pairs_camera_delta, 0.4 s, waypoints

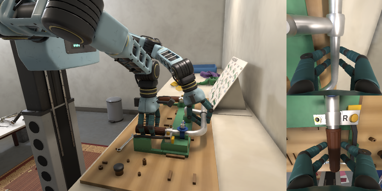R 25 129 653, 5 96 27, -33 27 -91, 31, tips 18 -24 131, 19 23 131, -19 24 131, -19 -23 131. L 241 98 714, 41 90 12, 86 -34 -39, 15, tips 18 16 130, 19 -15 130, -19 -14 130, -19 16 130. Base. Camera 364, -6 -96 -26

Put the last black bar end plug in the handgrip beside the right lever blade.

R: position x=+0 y=-3 z=-1 grip=+5 thumb thumb_x=+0 thumb_y=-2 thumb_z=+0 index index_x=+0 index_y=+4 index_z=+0 middle middle_x=+0 middle_y=+1 middle_z=+0 ring ring_x=+0 ring_y=-2 ring_z=+0 | L: position x=-1 y=+1 z=+1 rotation rx=+0.0 ry=+0.0 rz=+0.1 grip=-15 thumb thumb_x=+0 thumb_y=-22 thumb_z=-11 index index_x=+0 index_y=+32 index_z=-20 middle middle_x=+0 middle_y=+34 middle_z=-21 ring ring_x=+0 ring_y=-35 ring_z=-23 | base forward=+0 left=+0 turn_left=+0.0
